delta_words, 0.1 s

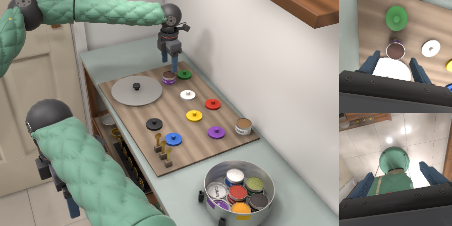R -224 714 588, 0 100 0, 45 0 -89, 110. L 6 876 1371, 0 100 0, 46 0 -89, 72. Base. Camera 975, 0 63 77, 100 -1 0

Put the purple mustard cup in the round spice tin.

R right 0 L left 1 down 15 near 1 B500500500
